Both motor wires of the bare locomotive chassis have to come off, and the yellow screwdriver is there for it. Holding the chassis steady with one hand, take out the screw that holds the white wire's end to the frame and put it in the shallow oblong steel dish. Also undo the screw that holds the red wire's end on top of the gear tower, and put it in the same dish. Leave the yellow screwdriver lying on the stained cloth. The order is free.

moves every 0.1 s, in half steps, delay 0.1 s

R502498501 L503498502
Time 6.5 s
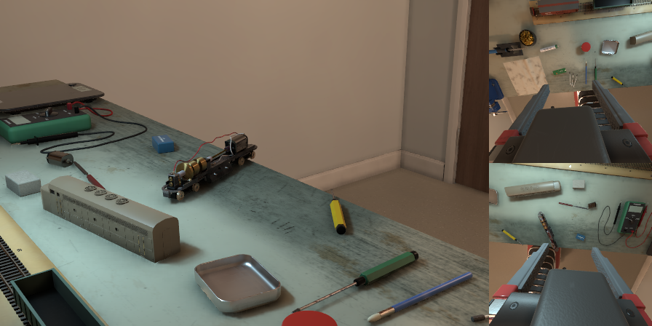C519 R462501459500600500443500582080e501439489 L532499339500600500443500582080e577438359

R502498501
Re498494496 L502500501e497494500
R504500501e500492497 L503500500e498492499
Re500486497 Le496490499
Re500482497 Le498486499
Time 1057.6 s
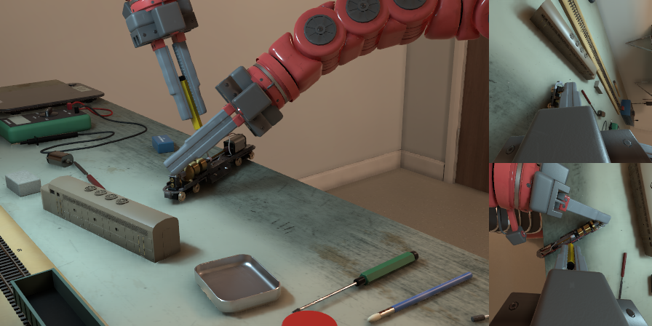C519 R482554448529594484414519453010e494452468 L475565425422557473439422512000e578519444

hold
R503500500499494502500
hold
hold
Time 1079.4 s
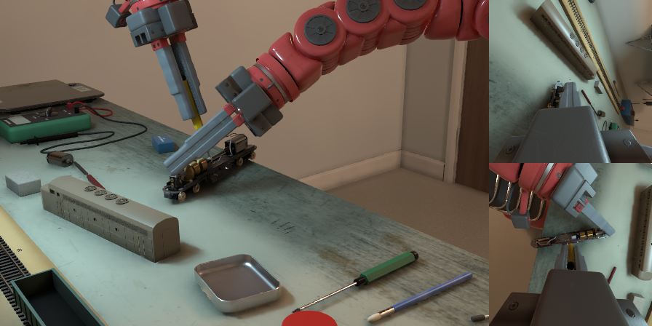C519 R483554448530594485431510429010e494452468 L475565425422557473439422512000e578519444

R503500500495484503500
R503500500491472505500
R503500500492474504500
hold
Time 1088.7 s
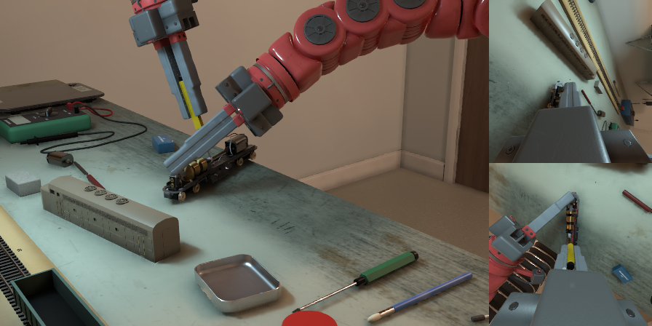C519 R483554448529594484420533551010e498454465 L475565425422557473439422512000e578518444

hold
hold
hold
hold
hold
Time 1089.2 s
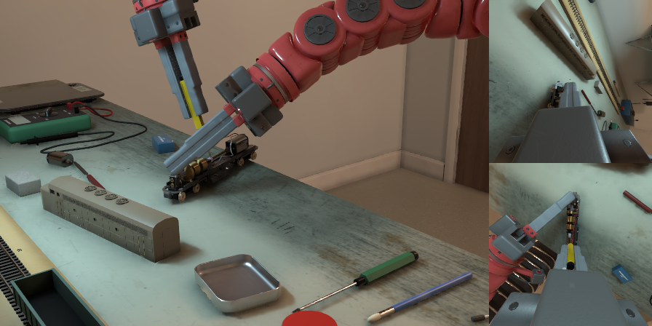C519 R483554448528595485420532550010e499453465 L475565425422557473439422512000e578518444

R500496500
hold
hold
R501498498
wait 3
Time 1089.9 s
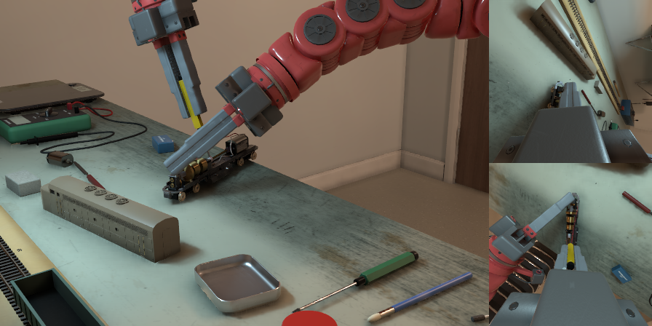C519 R483554448528595484420532550010e498453465 L475565425422557473439422512000e578518444

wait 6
R503498502
hold
hold
R503498500
hold
hold
hold
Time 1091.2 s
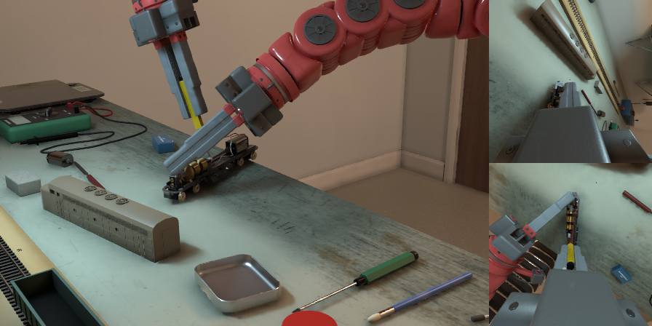C519 R483554448528595484420532550010e498454465 L475565425422557473439422512000e578518444

hold
hold
hold
R500498500
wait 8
R504496498
hold
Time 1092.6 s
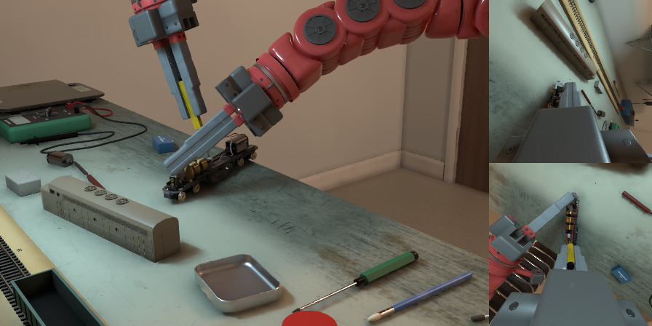C519 R483554448528595484420532550010e498454465 L475565425422557473439422512000e578518444

hold
hold
hold
R502498501
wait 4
R503498500
hold
R503500500
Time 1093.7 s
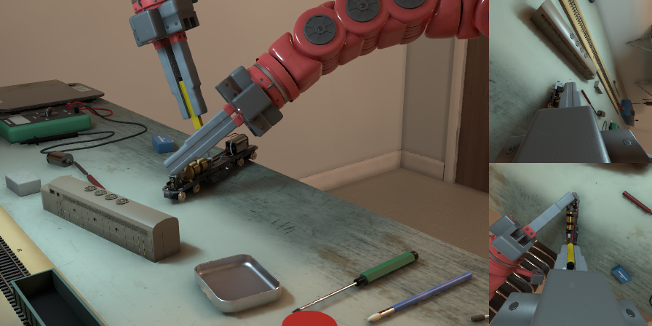C519 R483554448528595484420532550010e498454465 L475565425422557473439422512000e578518444

hold
hold
hold
hold
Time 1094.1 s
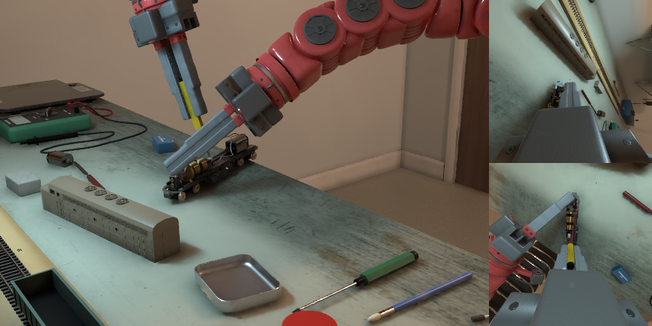C519 R483554448528595484420532550010e498454465 L475565425422557473439422512000e578518444

hold
R504500498
hold
hold
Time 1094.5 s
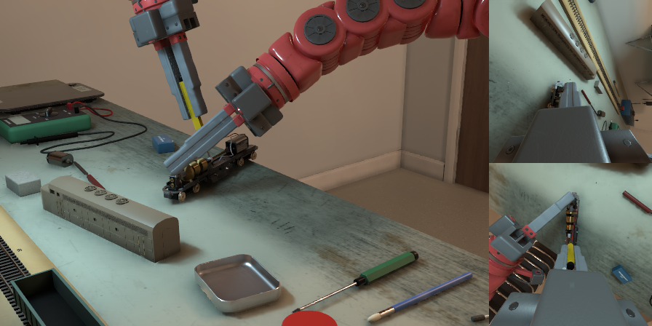C519 R483554448528595484420532550010e498454465 L475565425422557473439422512000e578518444

hold
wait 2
R503498500
hold
R503496500
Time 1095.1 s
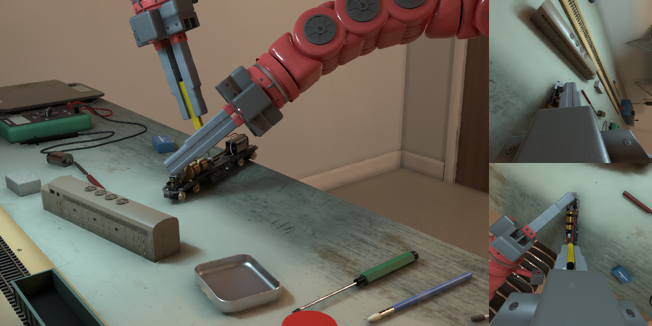C519 R483554448528595485420532550010e499454465 L475565425422557473439422512000e578518444

hold
hold
hold
hold
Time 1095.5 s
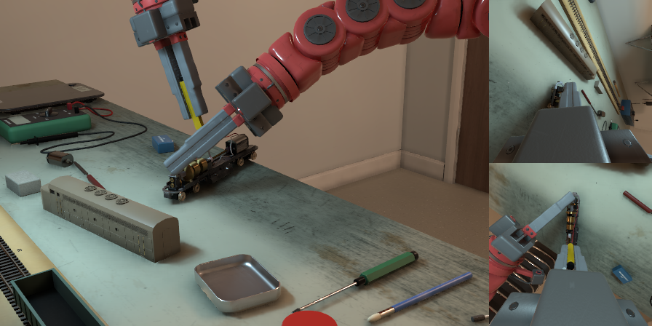C519 R483554448528595484420532550010e498454465 L475565425422557473439422512000e578519444

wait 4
R503496500
hold
hold
hold
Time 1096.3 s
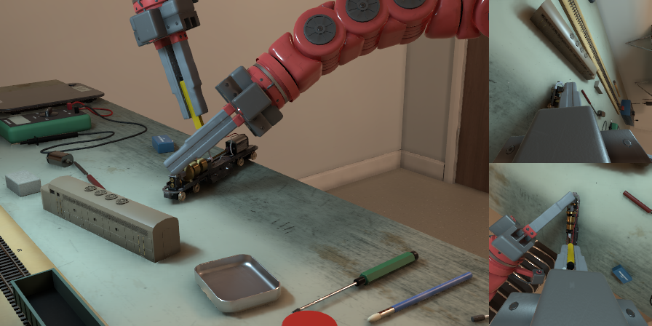C519 R483554448528595484420532550010e498453465 L475565425422557473439422512000e578518444

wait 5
R503498500
hold
hold
hold
hold
R503498500
hold
hold
hold
R501498498
hold
hold
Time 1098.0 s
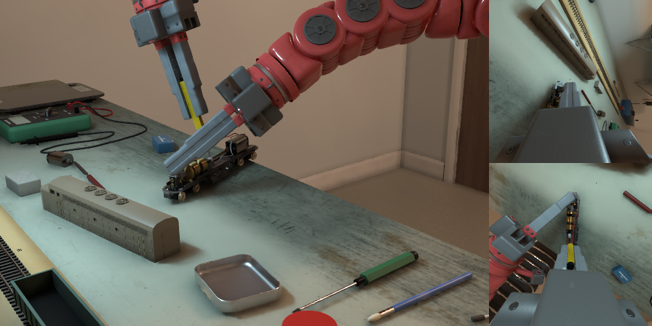C519 R483554448528595485420532550010e499453465 L475565425422557473439422512000e578519444

R503500500
hold
hold
hold
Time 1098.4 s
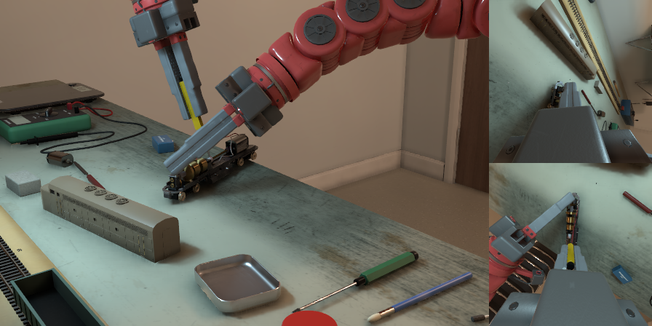C519 R483554448528595484420532550010e498454465 L475565425422557473439422512000e578518444

hold
hold
hold
hold
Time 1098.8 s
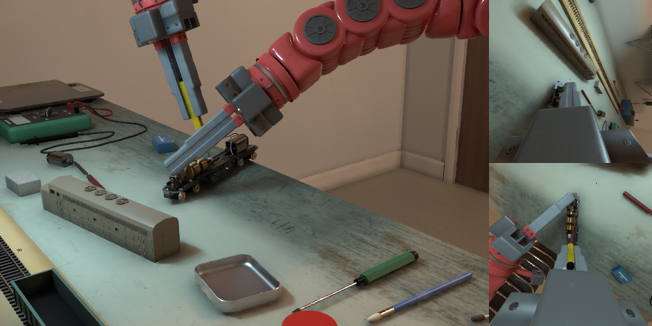C519 R483554448528595484420532550010e498454465 L475565425422557473439422512000e578518444

hold
hold
hold
hold
hold
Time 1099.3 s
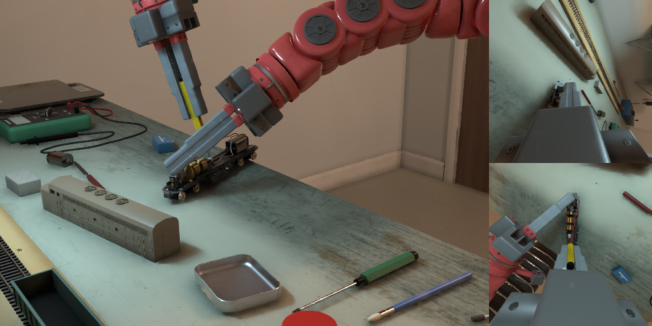C519 R483554448528595484420532550010e498454465 L475565425422557473439422512000e578518444

hold
hold
hold
hold
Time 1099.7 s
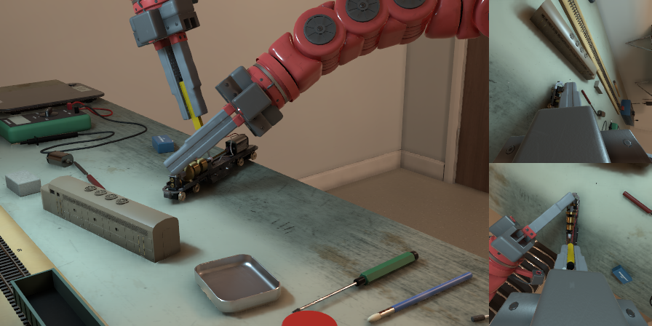C519 R483554448528595484420532550010e498454465 L475565425422557473439422512000e578518444

hold
hold
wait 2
R504498501
hold
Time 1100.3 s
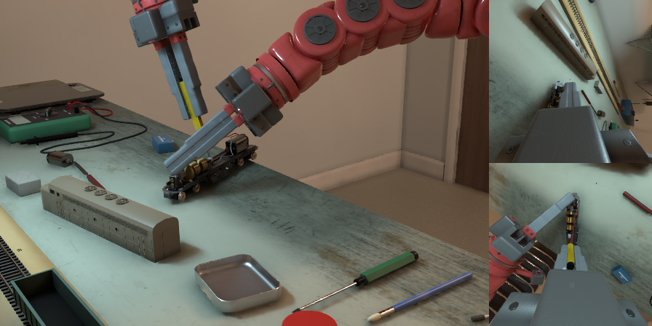C519 R483554448528595484420532550010e498454465 L475565425422557473439422512000e578518444

hold
hold
hold
hold
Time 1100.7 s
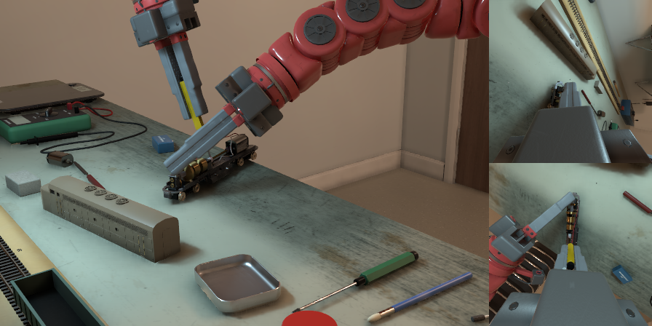C519 R483554448528595484420532550010e499453465 L475565425422557473439422512000e578518444

hold
hold
hold
hold
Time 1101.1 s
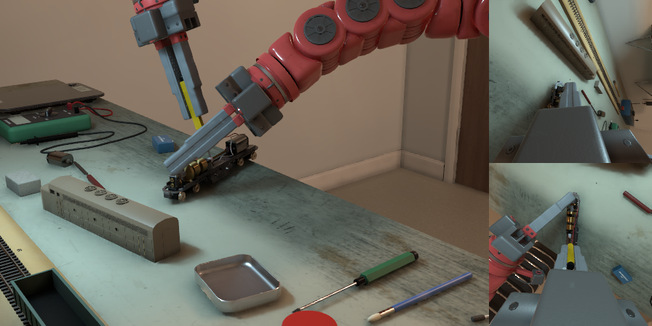C519 R483554448528595484420532550010e499453465 L475565425422557473439422512000e578518444

hold
hold
hold
R503498500502500501500
hold
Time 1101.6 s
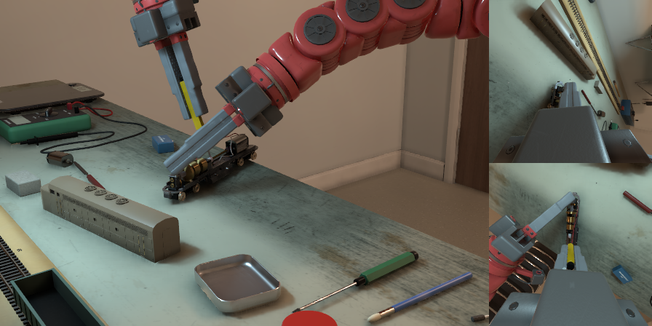C519 R483554448528595484420532550010e499453465 L475565425422557473439422512000e578518444

R506498499502500504500
hold
hold
R503498500
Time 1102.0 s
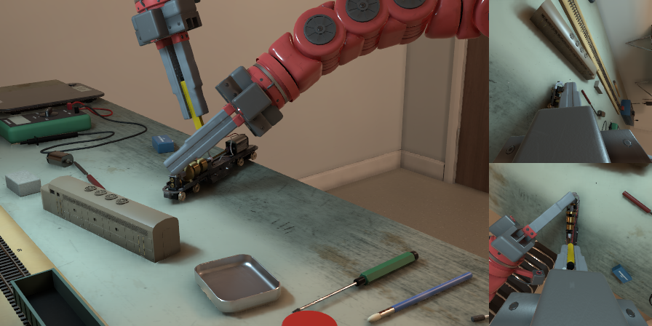C519 R483554448527595485419530550010e499452465 L475565425422557473439422512000e578518444

hold
hold
hold
hold
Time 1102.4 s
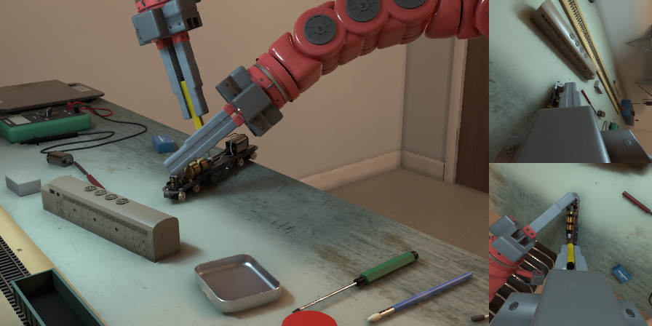C519 R483554448526595485419530550010e499452465 L475565425422557473439422512000e578518444

R503498500496486502500
R503498500492472504500
R502498501492474504500
R503498500496484502500
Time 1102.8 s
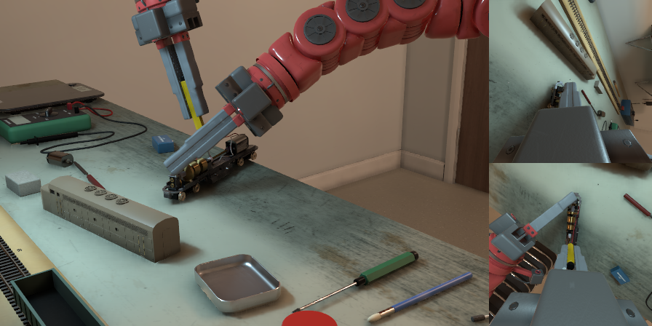C519 R483554448527595485415531542010e498452465 L475565425422557473439422512000e578518444

R503498500
hold
hold
hold
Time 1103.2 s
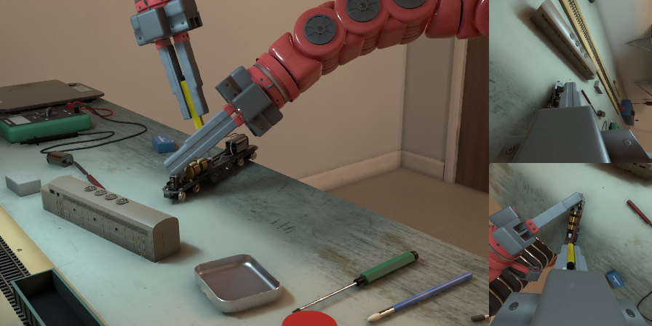C519 R483554448527595485413531538010e498452465 L475565425422557473439422512000e578518444

hold
R503500500
hold
hold
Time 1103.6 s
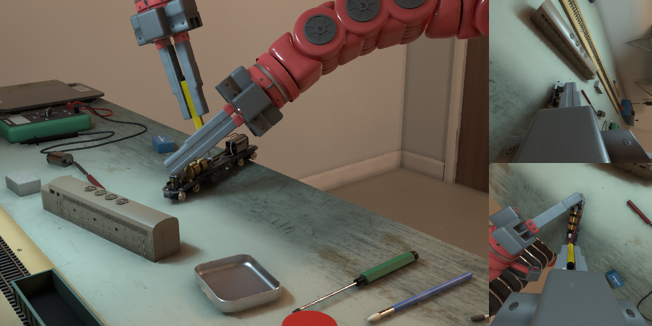C519 R483554448527595485413531538010e498452465 L475565425422557473439422512000e578518444

hold
R504500498496484502500e505506494
R503500500492472504500e508512493
R506500499493474505500
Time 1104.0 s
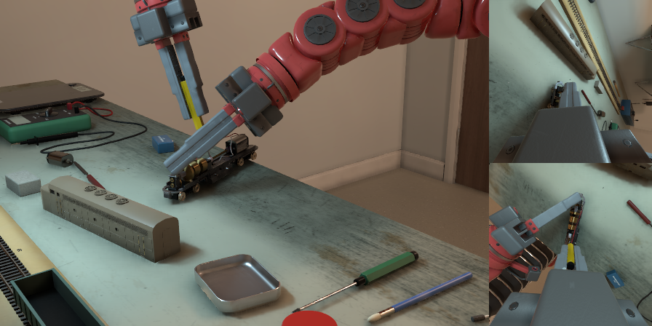C519 R483554448527595485412531537010e498452465 L475565425422557473439422512000e578519444

R506500499495484503500
hold
hold
hold
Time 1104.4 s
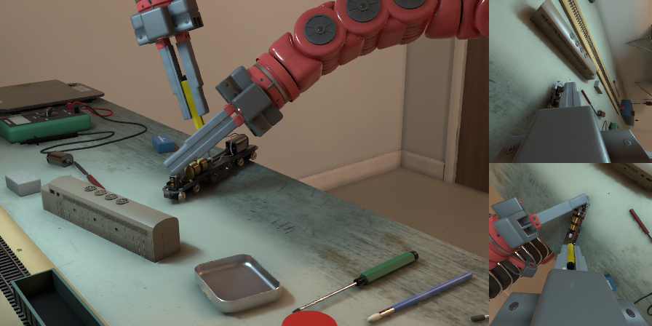C519 R483554448526595485408529525010e499452465 L475565425422557473439422512000e578519444

hold
R504500498496484502500
R504500501492472504500
R503500500493474502500
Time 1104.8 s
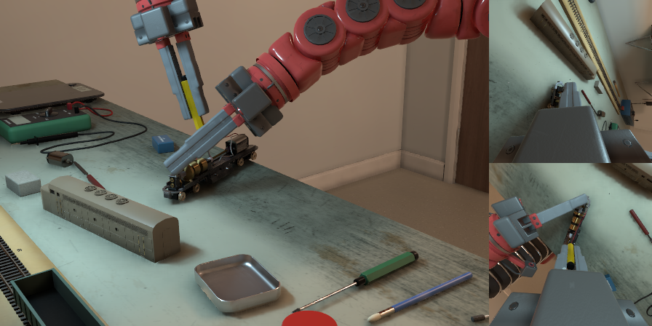C519 R483554448526595485407529523010e499452465 L475565425422557473439422512000e578519444

R504500498496484502500
hold
hold
hold
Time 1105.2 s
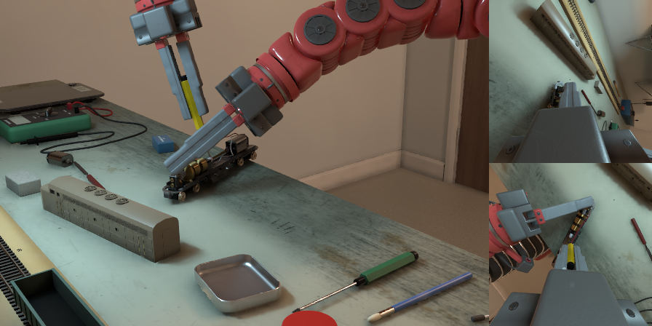C519 R483554448527595485405528512010e499452465 L475565425422557473439422512000e578519444

hold
R503500500498498499500
R503500500494486501500
R504500501492474504500
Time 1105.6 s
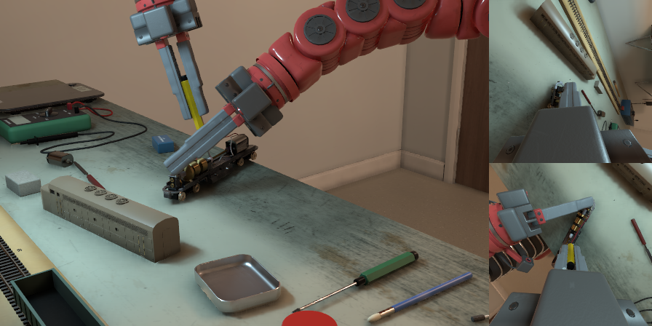C519 R483554448527595486405528511010e499452465 L475565425422557473439422512000e578519444

R504500501492474504500
hold
R503500500
hold
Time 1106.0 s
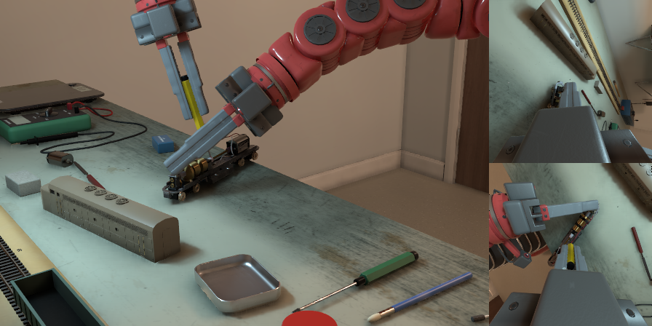C519 R483554448527595485404527498010e498452465 L475565425422557473439422512000e578519444

hold
hold
R503498500
R500496500
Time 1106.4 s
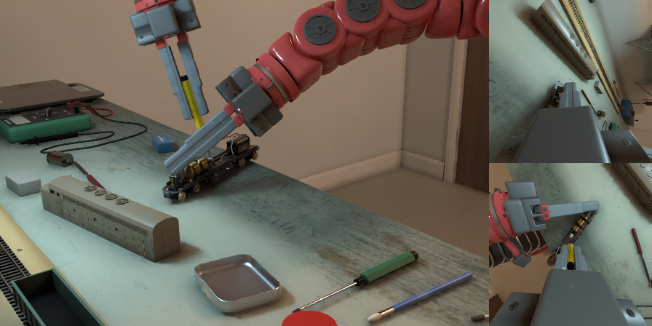C519 R483554448527595485404527497010e498452465 L475565425422557473439422512000e578519444

R499494502
R496490502
hold
hold
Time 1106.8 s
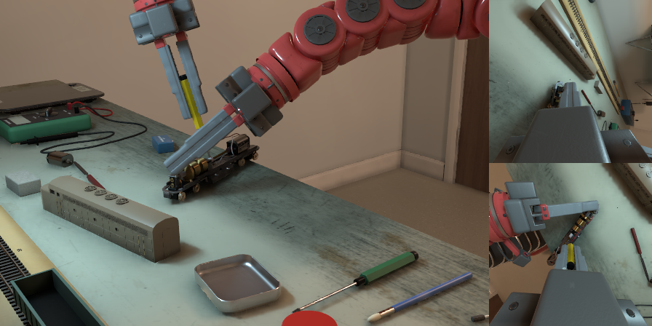C519 R483554448527595485404527497010e498452466 L475565425422557473439422512000e578519444

hold
hold
R504498501511538496500
R503498500521574489500
R503498500531604483500
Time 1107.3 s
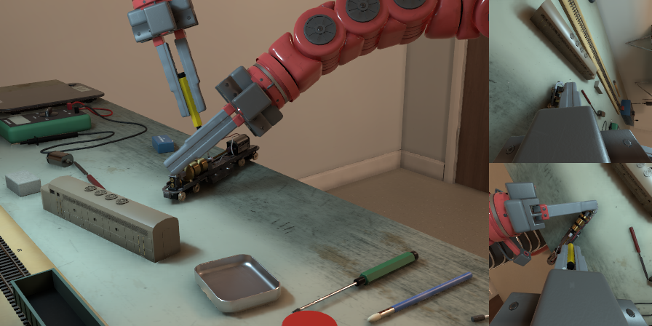C519 R483553448527595485404528501010e498451466 L475565425422557473439422512000e578519444

R501498498531606483500
R498496499524580489500
hold
hold
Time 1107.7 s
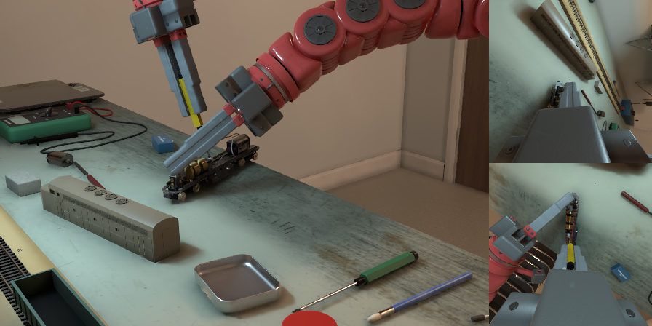C519 R482553448527595485422531555010e500453464 L475565425422557473439422512000e578519444

hold
hold
hold
R502500497
R502504494
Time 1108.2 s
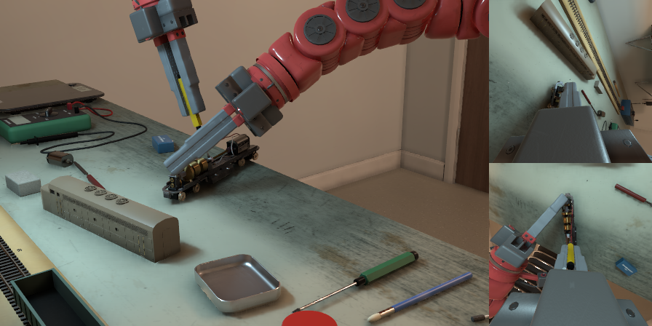C519 R482553448527595486427530562010e500454464 L475565425422557473439422512000e578519444

R502506494
R501506498
R500504500
R498502503
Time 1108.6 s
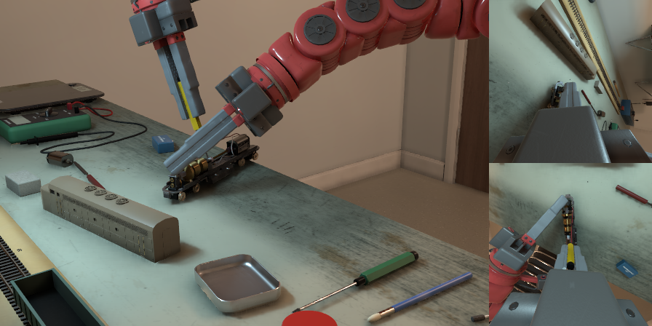C519 R482554447527595486427530562010e500455463 L475565425422557473439422512000e578519444

R498498503
R496498502
R496496502
R495498503
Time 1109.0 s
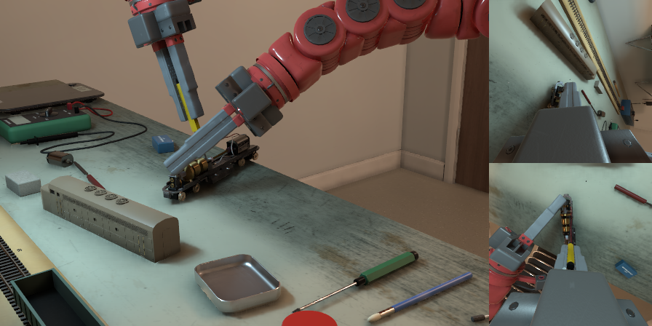C519 R482555447527595486427530562010e500456463 L475565425422557473439422512000e578519444

R493498505
R495498503
hold
hold
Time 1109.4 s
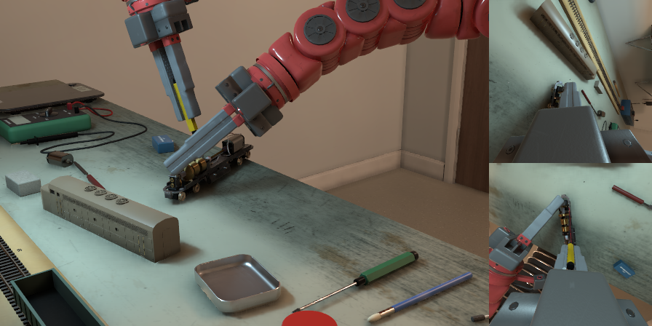C519 R481555448528595485427531561010e500457464 L475565425422557473439422512000e578519444

R503496500
R506496499
R506492499
R506488499
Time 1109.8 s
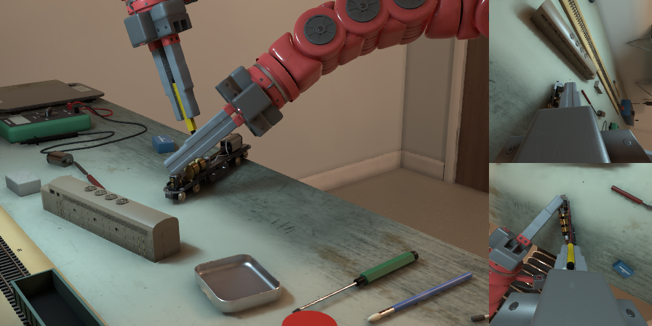C519 R481555448527595485427530562010e500457464 L475565425422557473439422512000e578519444

hold
hold
hold
hold
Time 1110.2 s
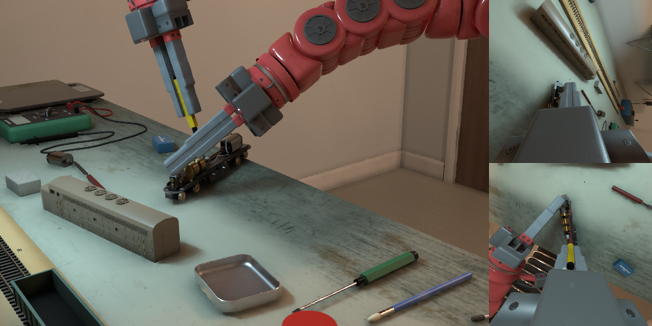C519 R481554448527595485427530562010e500455464 L475565425422557473439422512000e578519444

R503498502498500499500
R503498502497498498500
R502498504495498496500
R500498503497496495500
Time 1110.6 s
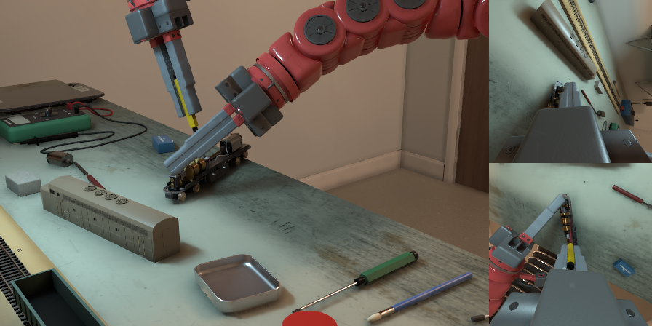C519 R481554448528595485427531561010e499455464 L475565425422557473439422512000e578519444

R499498504497496495500
R500498503495496493500
hold
R502498501
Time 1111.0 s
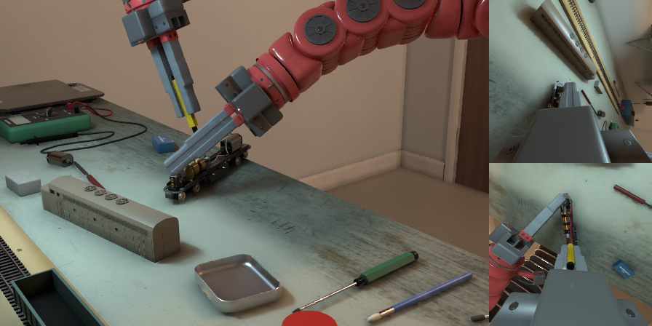C519 R481554449531594484427535559010e498458466 L475565425422557473439422512000e578519444

hold
hold
hold
R504498501499494502500
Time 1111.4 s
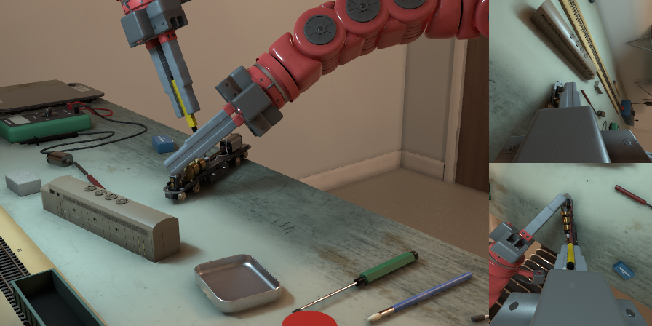C519 R481554449532593483427536558010e498459466 L475565425422557473439422512000e578519444

R506498499496490502500
R506498499495486503500
R504498498495484503500
R503500500495484503500
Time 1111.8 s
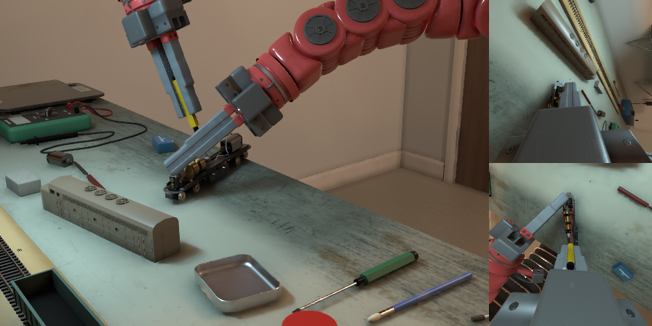C519 R481554449532593482424536554010e498459466 L475565425422557473439422512000e578519444

R503500500495484503500
R504500501495486503500
hold
R503498500499494502500
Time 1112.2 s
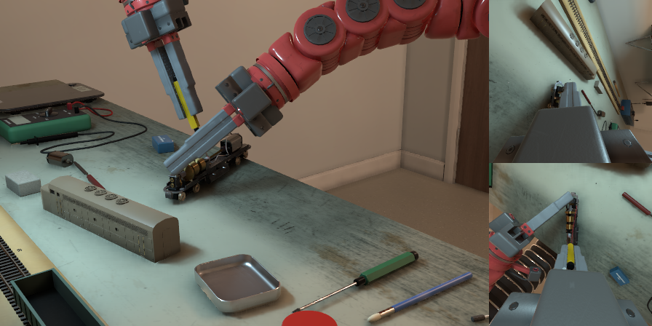C519 R481554449532593482419537546010e498459466 L475565425422557473439422512000e578519444

hold
hold
hold
hold
